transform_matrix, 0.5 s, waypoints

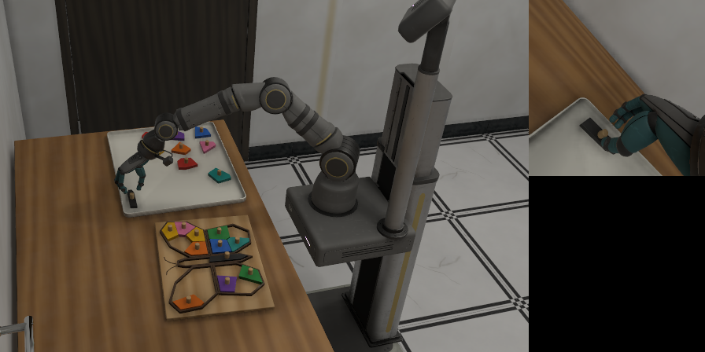R 637 -136 850, 0 0 -100, 100 -1 0, 26, tips 13 20 104, 20 59 106, 5 59 106. Base. Camera 808 1453 2053, -27 -76 -59, -95 29 6
matrix: 0.006 1.000 0.002 0.637 1.000 -0.006 0.001 -0.136 0.001 0.002 -1.000 0.850; gripper: 0.026; thumb: 0.013 0.020 0.104; index: 0.020 0.059 0.106; middle: 0.005 0.059 0.106
base: 0.000 0.000 0.000

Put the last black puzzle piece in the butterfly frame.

matrix: 0.007 1.000 0.008 0.636 1.000 -0.007 -0.002 -0.136 -0.002 0.008 -1.000 0.849; thumb: 0.013 0.021 0.104; index: 0.021 0.059 0.106; middle: 0.005 0.058 0.106
base: 0.000 0.001 0.000
